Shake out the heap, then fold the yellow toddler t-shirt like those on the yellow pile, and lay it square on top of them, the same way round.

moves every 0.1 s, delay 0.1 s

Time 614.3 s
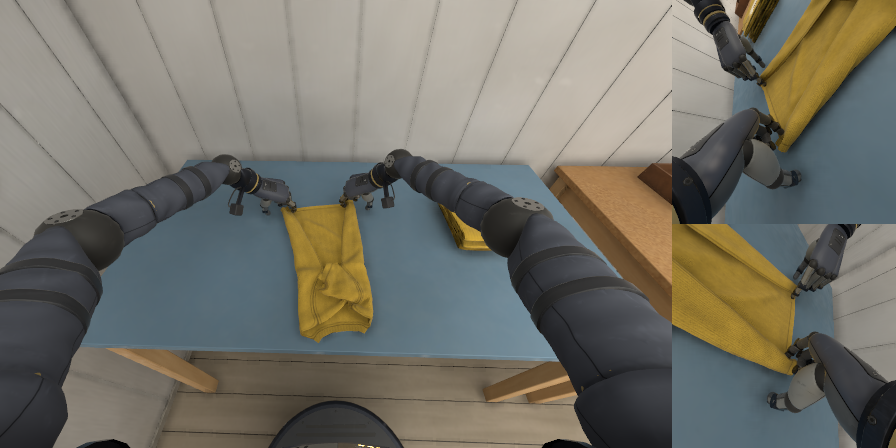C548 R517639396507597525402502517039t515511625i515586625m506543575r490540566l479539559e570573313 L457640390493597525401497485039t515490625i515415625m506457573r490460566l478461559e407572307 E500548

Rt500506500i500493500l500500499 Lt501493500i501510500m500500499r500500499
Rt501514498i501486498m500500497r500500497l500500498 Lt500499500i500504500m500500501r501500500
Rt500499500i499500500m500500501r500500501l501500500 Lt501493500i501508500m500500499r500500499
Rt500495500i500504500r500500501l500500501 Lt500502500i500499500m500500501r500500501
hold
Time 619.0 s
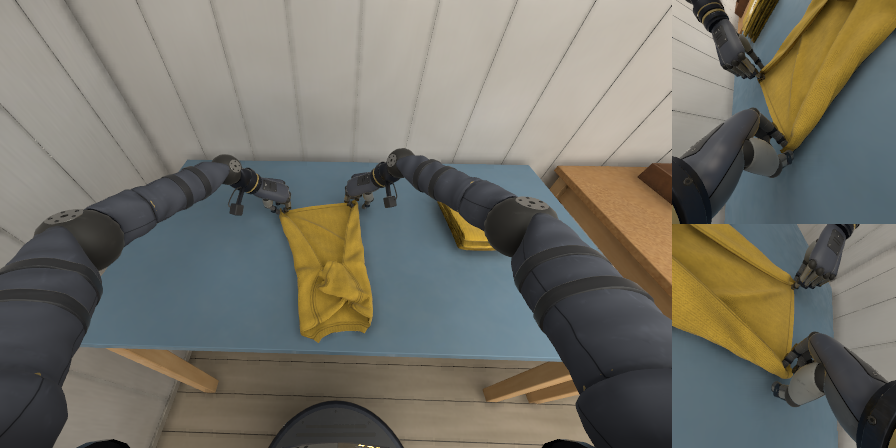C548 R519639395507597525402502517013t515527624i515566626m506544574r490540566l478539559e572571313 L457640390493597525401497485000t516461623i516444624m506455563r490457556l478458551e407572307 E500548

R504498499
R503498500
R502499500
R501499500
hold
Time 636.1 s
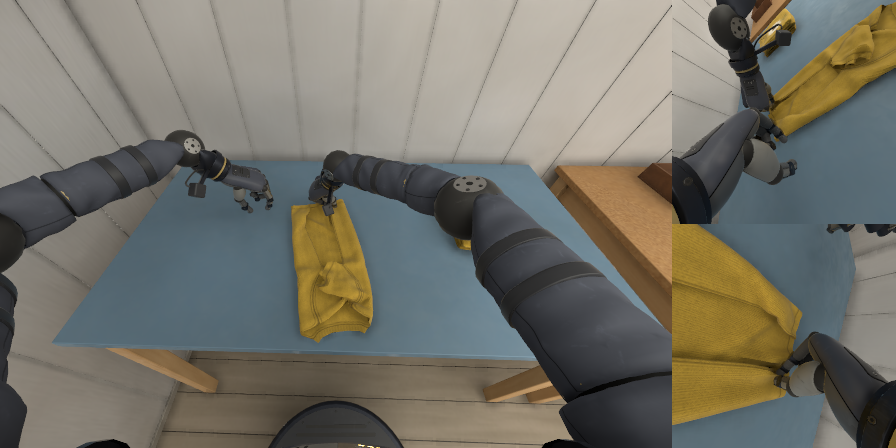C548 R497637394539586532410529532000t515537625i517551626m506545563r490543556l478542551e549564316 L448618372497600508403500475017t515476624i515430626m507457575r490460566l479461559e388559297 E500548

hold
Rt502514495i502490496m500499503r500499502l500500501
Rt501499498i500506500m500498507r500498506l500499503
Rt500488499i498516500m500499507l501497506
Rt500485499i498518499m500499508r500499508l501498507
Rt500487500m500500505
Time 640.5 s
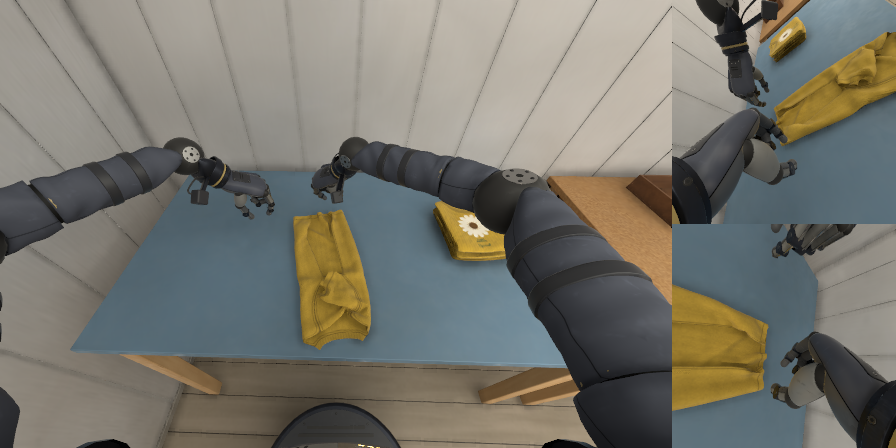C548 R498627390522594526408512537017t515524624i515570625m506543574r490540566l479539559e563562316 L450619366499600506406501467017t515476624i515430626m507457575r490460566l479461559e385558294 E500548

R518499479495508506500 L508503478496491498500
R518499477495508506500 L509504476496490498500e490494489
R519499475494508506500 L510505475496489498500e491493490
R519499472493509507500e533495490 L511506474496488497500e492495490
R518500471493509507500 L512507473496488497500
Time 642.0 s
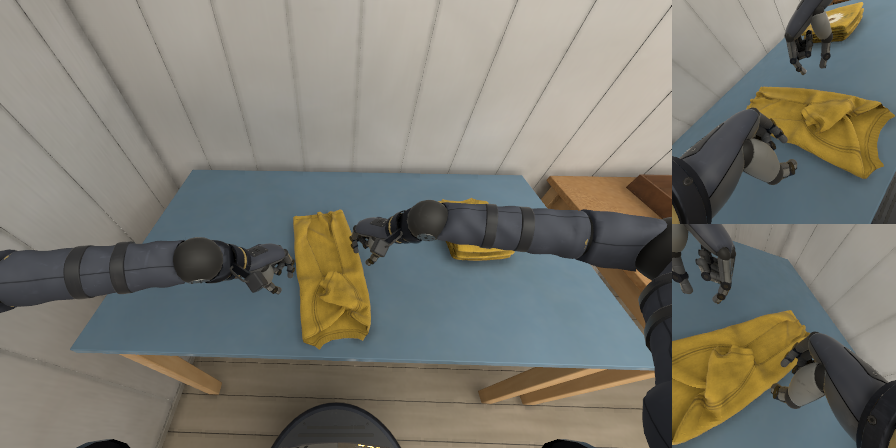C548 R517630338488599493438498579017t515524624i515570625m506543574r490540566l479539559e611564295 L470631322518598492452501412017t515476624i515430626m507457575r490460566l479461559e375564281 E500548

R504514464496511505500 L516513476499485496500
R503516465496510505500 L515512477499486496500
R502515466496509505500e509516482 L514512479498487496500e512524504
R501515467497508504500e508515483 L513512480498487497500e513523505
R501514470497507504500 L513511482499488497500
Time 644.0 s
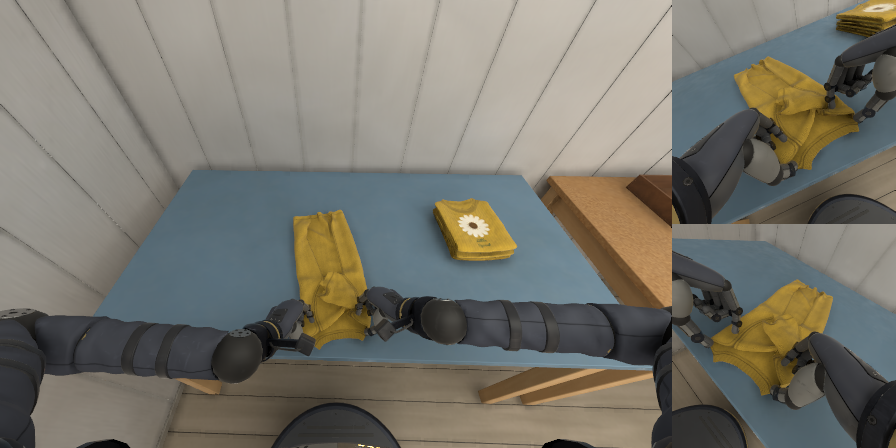C548 R516649307467593488465500594020t515522624i515572625m506543574r490540566l479539559e619586275 L484649302535594498493500400020t515478624i515429626m507457575r490460566l479461559e385592278 E500548

hold
hold
hold
R500501500 L500502500
R500504501 L500504500
R500505500 L500505499e500500502
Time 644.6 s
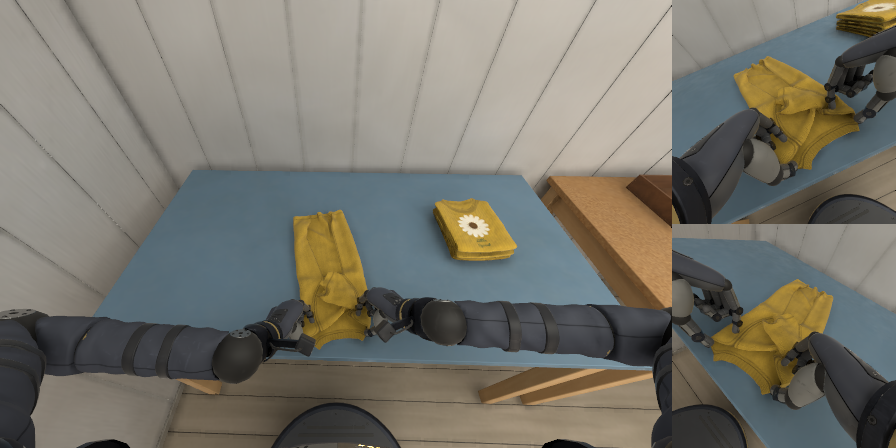C548 R516649307467593488465500594020t515522624i515572625m506543574r490540566l479539559e619586274 L484649302535594498493500400020t515478624i515429626m507457575r490460566l479461559e385593278 E500548

R500505500 L500505500
R500505500 L500505501
R500505500 L500505500
R500505500 L500505499
R500505500e499499502 L500505499
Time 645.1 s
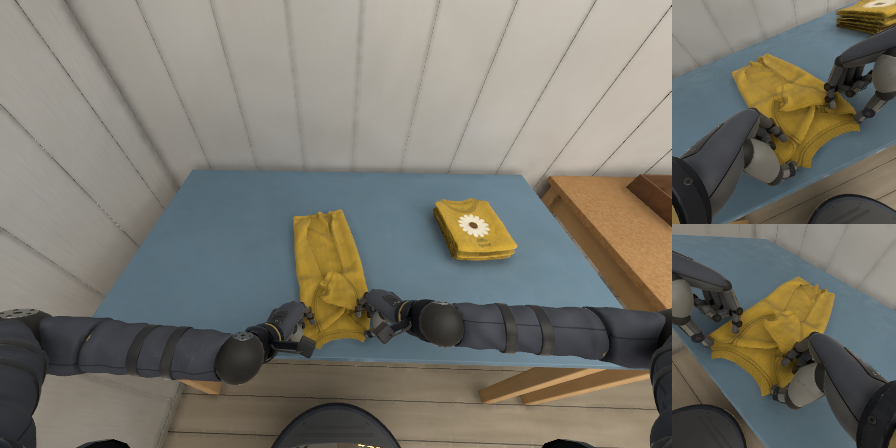C548 R516652307467593488465500594020t515522624i515571625m506543574r490540566l479539559e618588274 L484652302535594498493500400020t515478624i515429626m507457575r490460566l479461559e386593279 E500548

R500505499499500500500
R500500500500500500500 L500500500
R500500500499500500500
R500501500
hold
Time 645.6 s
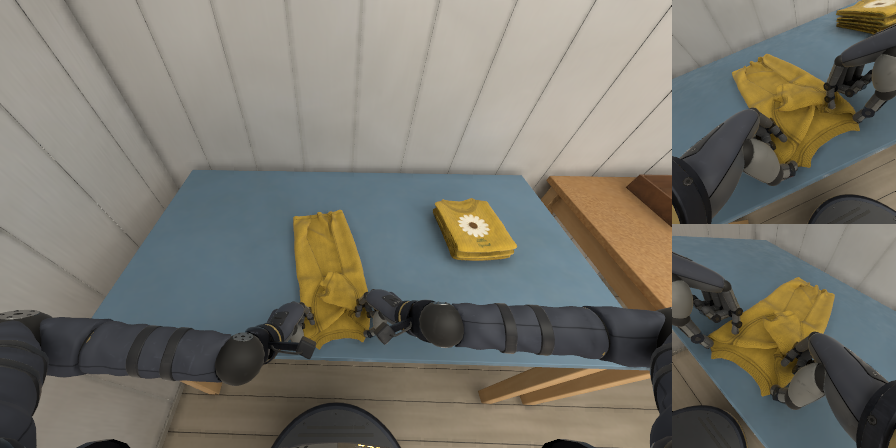C548 R516652307466593488465500594020t515522624i515571625m506543574r490540566l479539559e618587274 L484652302535594498493501400020t515478624i515429626m507457575r490460566l479461559e386593278 E500548

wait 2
Rt500505500i500496500 Lt500495500i499506500
R500501499 L500501500i500505500
R500502499t500505500i500496500 Li500506500
Rt500504500i500495500 Lt500496500i500507499
R500502499t500504500i500495500 L500502499
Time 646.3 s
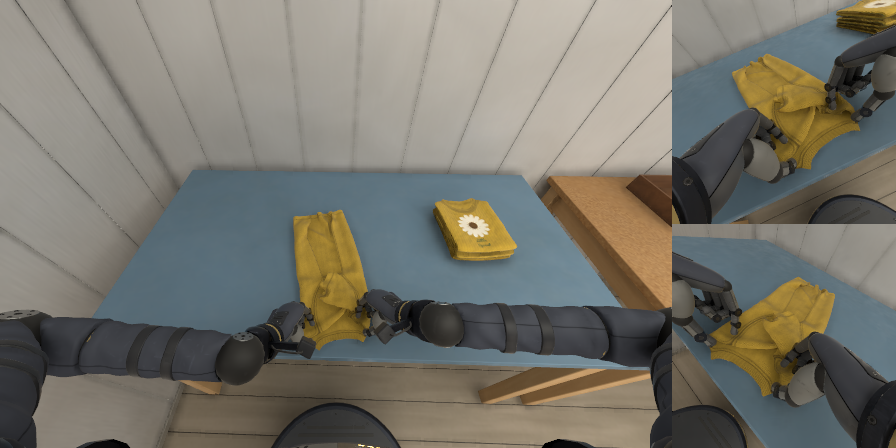C548 R516652307466593488465500594014t515527624i515569625m506543574r490540566l479539559e618587274 L484652302535594498493501400014t515473624i515432626m507457574r490460566l479461559e386593278 E500548

R500503499t500504500i500495500 Lt500497500i500506500
Rt500504500i500494500 Lt500496500i501505500
Rt500504500i500494500 Li501505500
Rt500504500i500493500 Lt500496500i501507500
Rt500504500i501493499 Lt500496500
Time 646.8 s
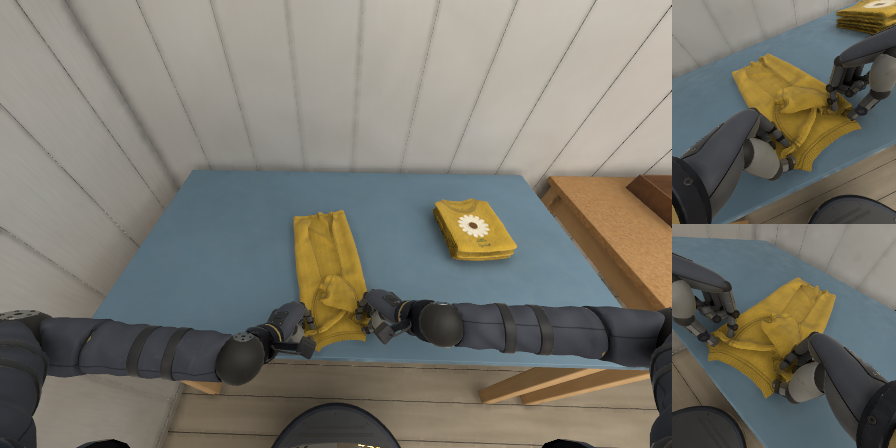C548 R516652307466593488465499594006t515532624i515564626m506543574r490540566l479539559e618587274 L484652302535594498493501400006t515469624i516439626m507457575r490460566l479461559e386593278 E500548

Rt500504500i501492499 Lt500496500i501507499
Rt500505500i501492499 Lt500496500i501508499
Rt499505500i500495500 Lt500495500
Rt500506500i500500499 Lt500494499i500503499
Rt500506499i500500499 Lt500494500
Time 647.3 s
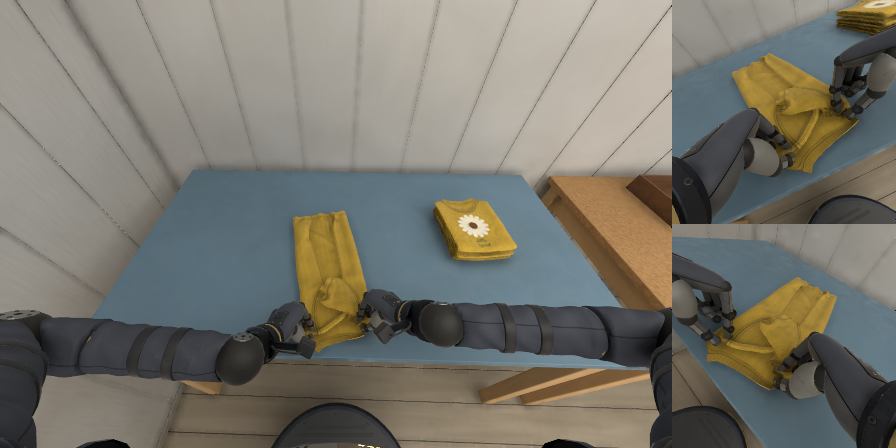C548 R516652307466593488465499594000t516537625i516557626m506543574r490540566l479539559e618587274 L484652302535594498493501400000t515465625i516445627m507457575r490460566l479461559e386593278 E500548

Rt500508499 Lt499494499i500501499
Rt499508499 L500502500t499494499
Lt499492499
Rt499504499i500497499
Rt501512495i502487496m500500498r500500499l500500499
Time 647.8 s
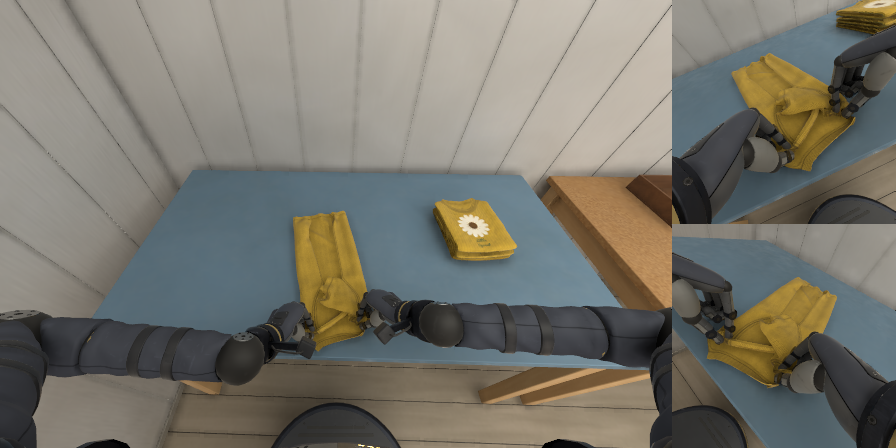C547 R516652307466593488465499594000t515542626i516559626m506543574r490540566l479539559e618587275 L484652302535594498493501400000t516460625i516444626m507457575r490460566l479461559e386593279 E500548

Rt502521490i504478491m500500497r500500497l501500497 Lt500489496i502513496m500500498r500500499l500500499
Rt503527487i505473488m500500497 Lt502479491i504522491m500500497r500500497l501500498
Rm500500497r500500497 Lt502472487i505529487m500500497l501500497
Rt501526488m500500497r500500497l501500498 Lm500500497r500500497
Rm500500497l501500498 Lm500500497r500500497l501499497
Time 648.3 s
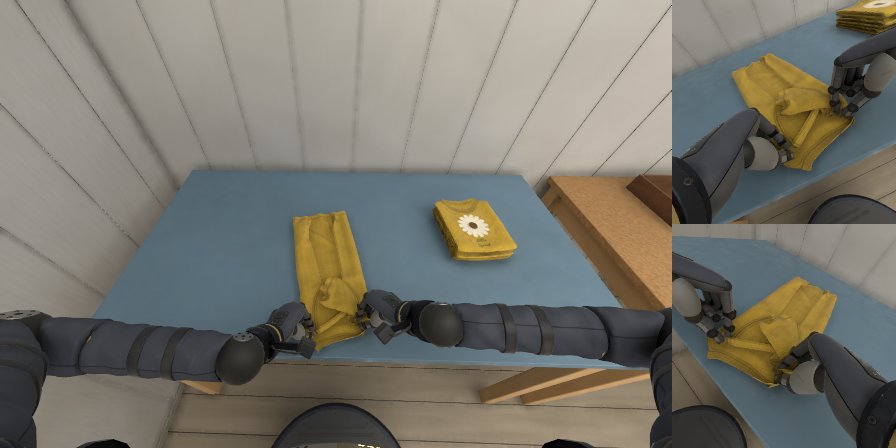C548 R516652307466593488465500594000t516543625i517558626m506543571r490540563l479539557e618587274 L484652302535594498493501400000t516460625i516445626m507457572r490460564l479461557e386593278 E500548

Rm500500497r500500497l500500498 Lm500500497
Rm500500497r500500497l500500498 Lm500500497r500500497l500500498
Rm500500497l500500498 Li505528486m500500497r500500497l500500498
Rm500500497r500501497l500501498 Lm500500497l500500498
Rm500500497 Lm500500497r500499497l500499498
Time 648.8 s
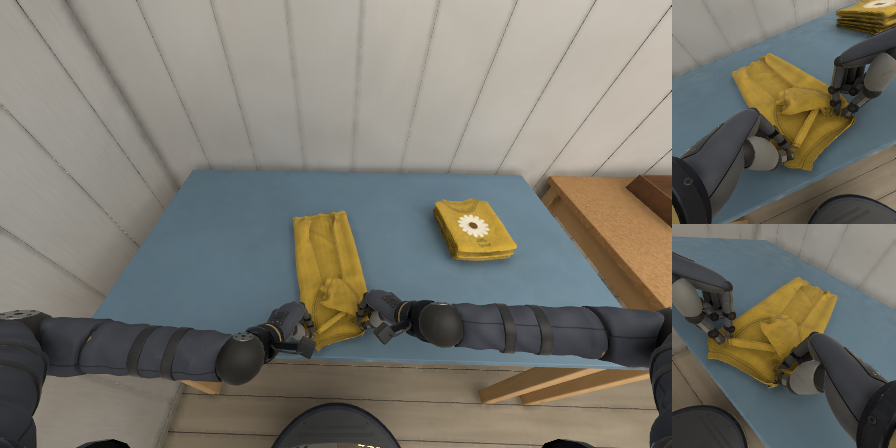C548 R516652307466593488465500594000t515543625i516558625m507544566r490540559l479539553e618587275 L484652302535594498493501400000t516460625i516446626m507457567r490460559l479461553e386593279 E500548

Rm500501498l500501499 Lm500500497
Rt502525488i504475489 Lt502472487i505527487
R501502500t502515493i503483493m500500502r500500502l500500501 L500501500t501482492i503517492m500500502r500500502l500500501
R501501500t500498498i500497498m500499504r500499506l500499503 L500500500t500499497i501501497m500500504r500501506l500501503
Rt499488500i498506500m500499509l500499507 Lt499509499i499491499m500500509l500501506
R500499499501500499500t499487500i498508500m500500505 L500499500501500499500t499511500i499490500
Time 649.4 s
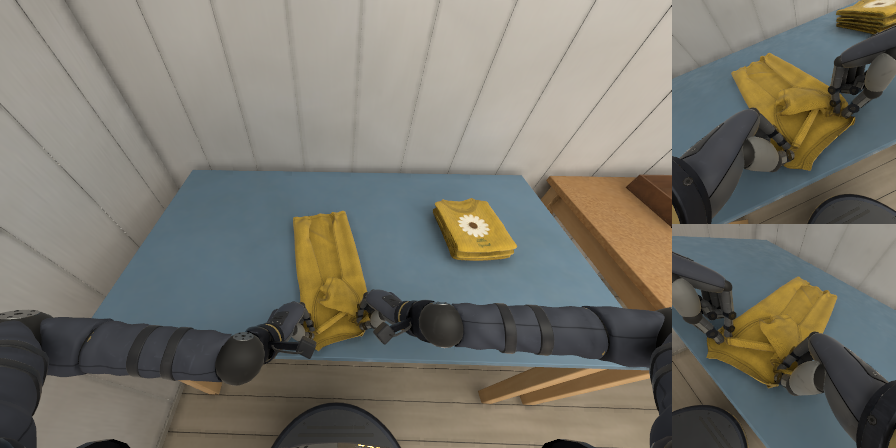C548 R516652307466593488465500594000t516541624i517557625m507544565r491541559l478540553e618587274 L484652302535594498493500400000t516460625i516445625m507457566r490460559l478460553e386593278 E500548

Rt499487501i498509501m500500503r500500502 L500498500t499512500i499489501r500500502
R500499500t499494500i498507500m500500502r500500502 L500498500t500506500i499492500m499500502r500500502l500500502
Rt500499500l501500501 L500499500500499500500t500501500i499497500r500500502
Ri499503500m500500502r500500502 Li500501500m500500501r500500502
Rt500504500i500501500m499500502 Lt501491499i501506499
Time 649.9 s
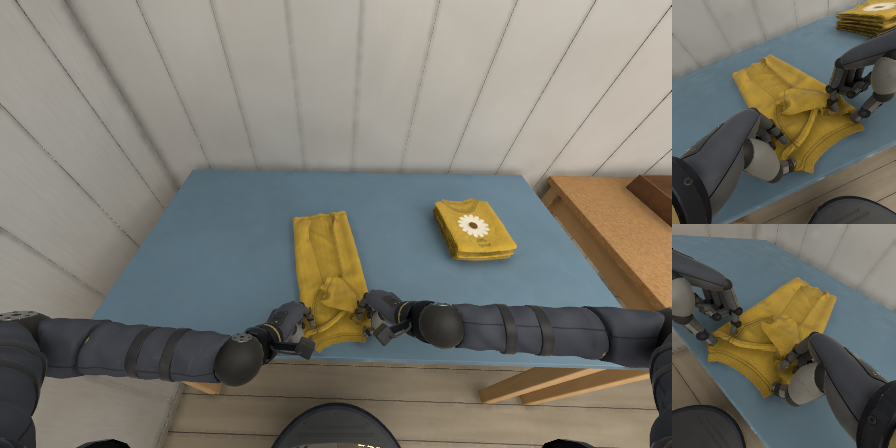C548 R516652307467594488465499594012t515528624i515566625m507543572r491540564l479539559e618587274 L484651302536593499493501400013t515472624i515433625m506457574r490460564l478461559e385593278 E500548

Rt501512497i502491498m499500500r499501500l500500499 Lt501483495i502515496m500500497r500499498l501500498
Rt502520494i503482495m500500497r500500497l500500497 Lt502477492i503521493r500500497
Rt502522492i503478493m500500498r500500498l500500498 Lt501484494i502515495r500500498
R500498499501501501500t501509497i501490497 L501498499t501495498i501505498
R500495498502501501500t500493501i500505501m500500502r500500501l500500501 L501496499502500500500t500507501i500494501m500500502r500500502l500500501
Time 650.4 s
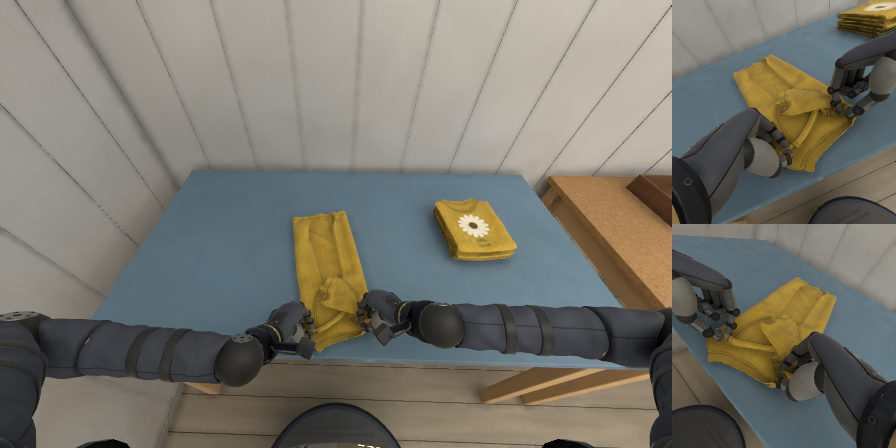C548 R516652307467594488465499594000t516541621i517556623m506543571r490540563l479539557e618587274 L484651302536593499494501400000t516459621i517445623m506457571r490460563l479461557e385593278 E500548

R500494497502500501500t499482503i499515503r500500502l500500502 L500494498503500500500t499518503i499485503l500500502
R500493498503500501500t499480503i499517503m500500502 L500493497503500500500t499520503i498483503m500500502
R500492498503500502500r500500502 L500493498503500500500t499514502m500500502r500500502l500500502
R500493498503500502500t500494500i499504500m500500501 L501493498503500500500i499496500l500500501
R500494497502500501500 L501494498t500501500
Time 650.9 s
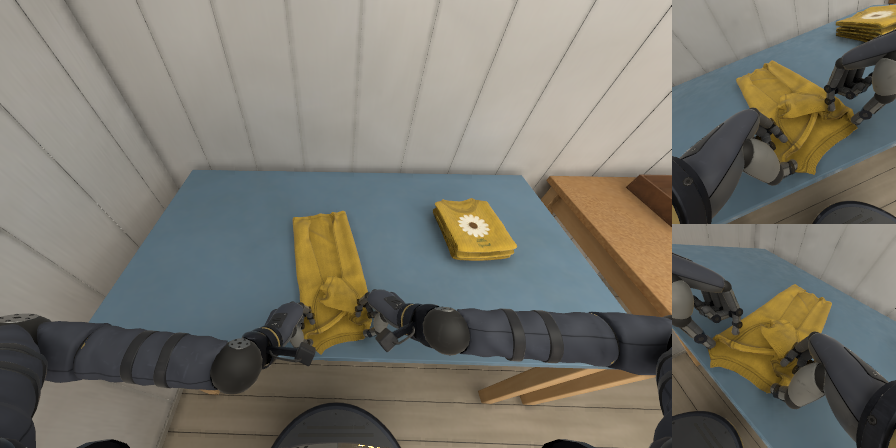C548 R516648306464593493466494594020t515523624i516572626m506543574r490540565l479539559e620587272 L485648301536593503494506400020t515478624i515428626m506457573r491460565l479461559e385594277 E500548

R500495497502500501500 L500495498502501500500
R500497499 L500497499
hold
hold
hold
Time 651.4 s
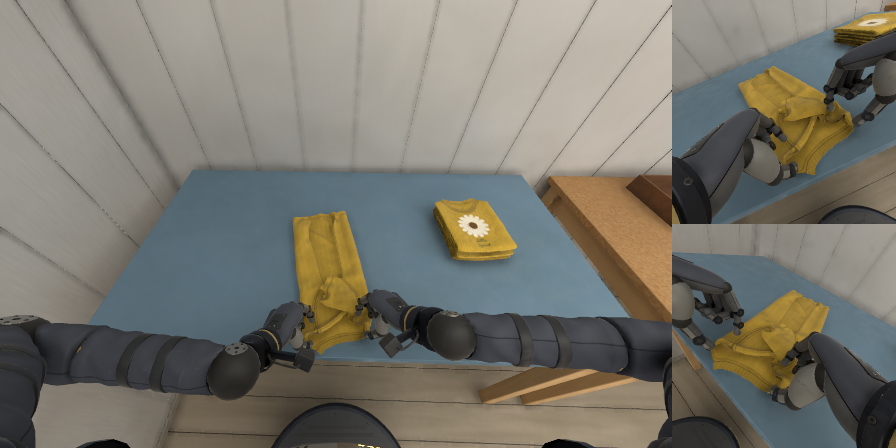C548 R516646305463593496466491594021t515521624i515572625m506543574r490540566l479539559e621587270 L485646300536593506493509401021t515479624i515428625m506457574r491460566l479461560e385594277 E500548

R500503498 L501503500
R500505497501500500500 L501506500501499500500
R500507496 L502507500
R500507496501499500500 L502507500501499499500
L501504500501500499500
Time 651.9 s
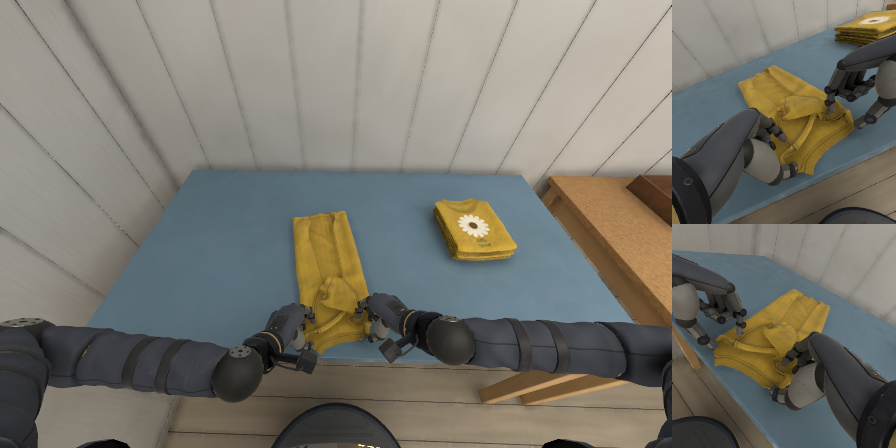C548 R516648304463593496466490593021t515521624i515572625m506543574r490540566l479539559e620589269 L486648301536593507494510401021t515479624i515428625m506457574r491460566l479461560e386596276 E500548

hold
L500500500
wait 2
R500502500 L500502500
R500505500 L500504500
R500506500 L500505500
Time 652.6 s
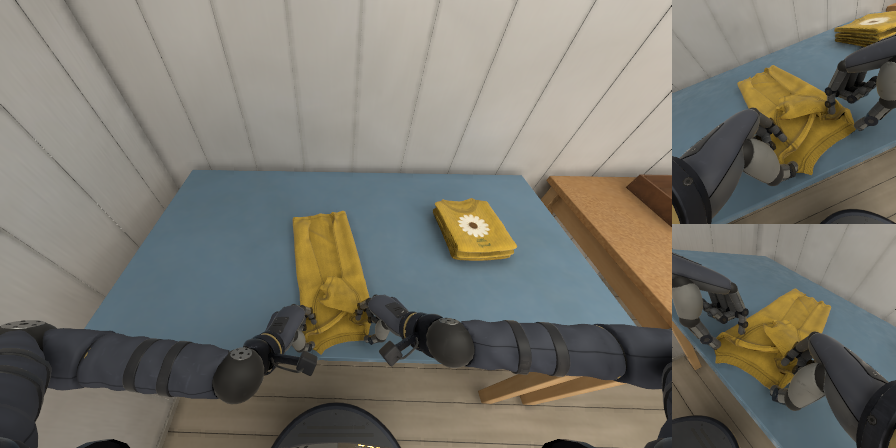C548 R516649303463593497465490593021t515521624i515572625m506543574r490540566l479539559e620589269 L486649301537593508494511401021t515479624i515428625m506457574r491460566l479461560e386596276 E500548

R500505500 L500505500e502501502
R500504500 L500506500e502501502
R500505500 L500506500e502501501
R500505500 L500505500
R500500500 L500500500
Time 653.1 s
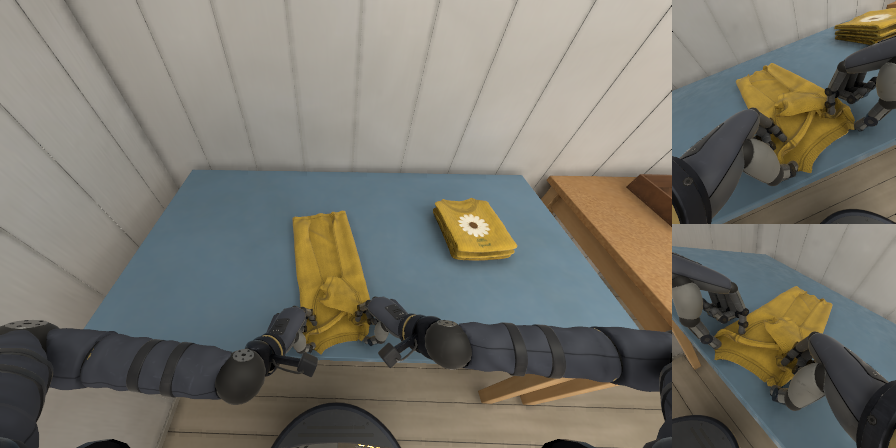C548 R516652303463593497465489593021t515521624i515572625m506543574r490540566l479539559e620590268 L486652301537593507494510401021t516478624i515428625m506457574r491460566l479461560e386597276 E500548

hold
Lt499502501
hold
hold
hold
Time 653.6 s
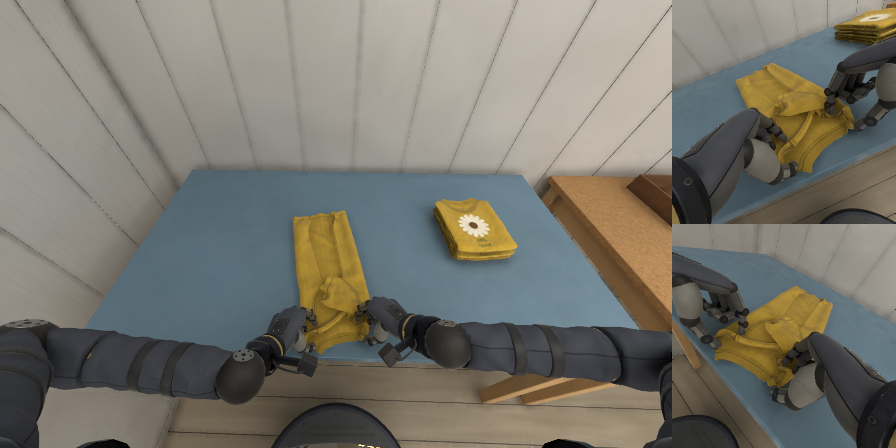C548 R516651303463593496465490593021t515521624i515572625m506543574r490540566l479539559e620590268 L486651301537593507494510401021t515478625i515428625m506457574r491460566l479461560e387597276 E500548

Rt499500501 Lt499502500
R500501500 L500501500
R499502500 L500502500
R499503500 L500503500
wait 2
Lt498503500
hold
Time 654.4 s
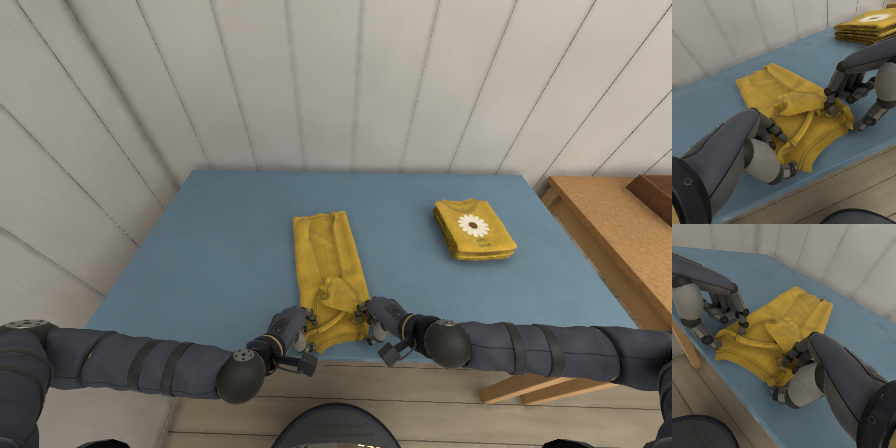C547 R516651304463593496465490593021t515522625i515572625m506543574r490540566l479539559e620590269 L486652301537593507494510401021t515478624i515428625m506457574r491460566l479461560e386597276 E500548

hold
Rt500506500i500495500 Lt499496500i500505500
L501503500
Ri500495500 Li500505500
Rt500506500i500494500 Lt499496500i500505500
Rt500506500 Li500505500
R500503501t499506500i500494500 Lt499497500i500505500
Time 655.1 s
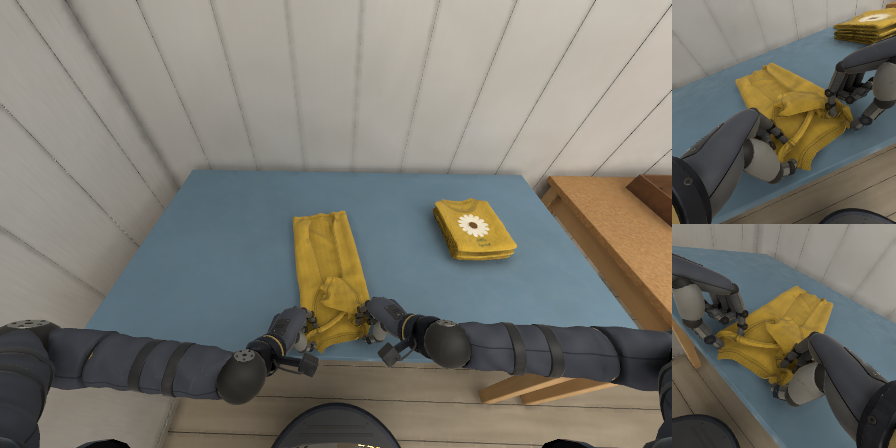C547 R516651303463593496465490593014t515526625i515567626m506543574r490540566l479539559e620590269 L486652301537593507494510401014t516474624i515433626m506457574r491460566l479461560e387597276 E500548

Rt499507499i500494500 Lt499497500i500506500
R500503501t499507499i501494500 L500503501t499496500i501506500
Rt499507499i501493499 Li501506500
R499503501i501493500 Lt499496500i501507499
Rt499505500i501493500 L499503501i501507499
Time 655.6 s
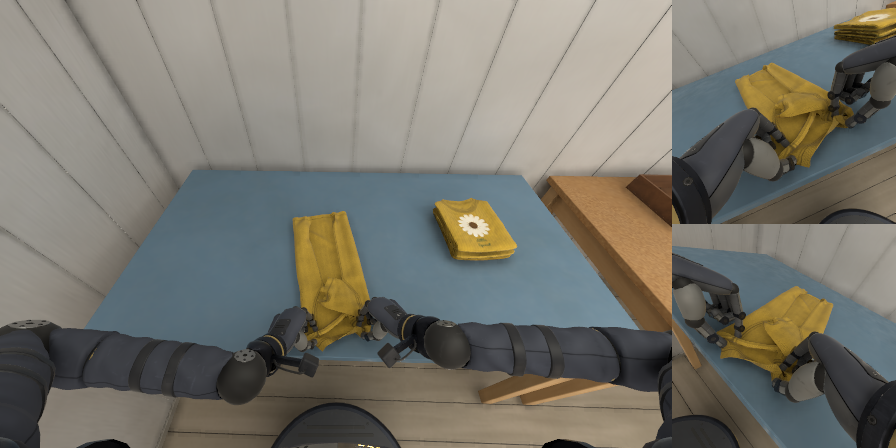C547 R516652303463593496465490593003t516534625i516559626m506543574r490540566l479539559e620591269 L486652301537593507494510401006t517469624i516440626m506457574r491460566l479461560e387597276 E500548

R500503500t499505500i501493499 Lt499496500i501507499
R500504500t499506500i501491498 Lt498496500
Rt499507499i501491497 L500504501t498495500i501506499
Rt499508499i500497499 Lt498494500
R500504501t500510497i502491497 Lt498494500i501506499
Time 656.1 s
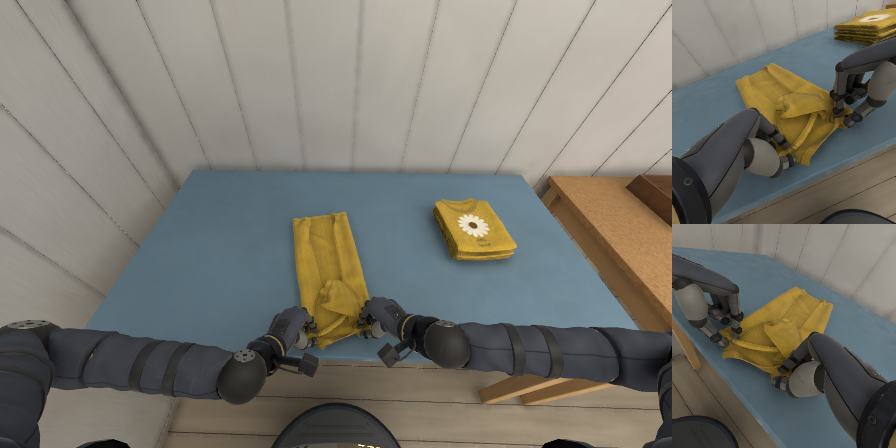C547 R515652304463593497465489593000t516536626i516554626m506543574r490540566l479539559e620591269 L486652301537593508494511401000t517466625i517445626m506457574r491460566l479461560e387597277 E500548

Rt501519493i503482493m500500497r500500498l500500498 L499503501t498494498i500506498
Rt502527488i505472488r500500497 Lt499484494i502517494m500500498r499500498l500500498
R500503501t502529487i506471486m500500497l501500497 Lt501474489i505526488m500500497r500500497l501500497
Rm500500497r500500497 Lt501472488i506528486m500500497
R500504500m500500497r500500497l501501498 L500504499m500500497r500500497l501499497
